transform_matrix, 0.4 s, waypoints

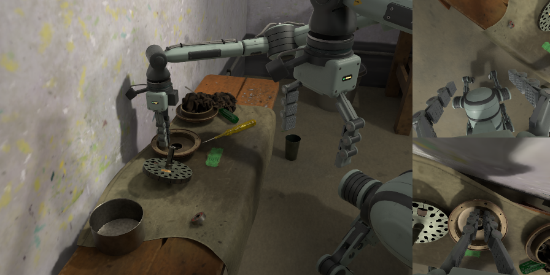R 592 -562 38, 0 0 -100, -66 -75 0, 10. L 515 -72 268, 0 0 -100, 0 -100 0, 116. Camera 916 304 614, -40 -75 -53, -88 48 -2
right matrix: 0.755 -0.656 -0.003 0.592 -0.656 -0.755 0.002 -0.562 -0.004 0.000 -1.000 0.038; gripper: 0.010
left matrix: 1.000 0.001 0.000 0.515 0.001 -1.000 0.000 -0.072 0.000 0.000 -1.000 0.268; gripper: 0.116

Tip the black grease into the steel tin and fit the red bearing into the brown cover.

right matrix: 0.751 -0.661 0.002 0.596 -0.661 -0.751 0.000 -0.550 0.002 -0.001 -1.000 0.110; gripper: 0.000
left matrix: 1.000 0.001 0.000 0.515 0.001 -1.000 0.000 -0.071 0.000 0.000 -1.000 0.268
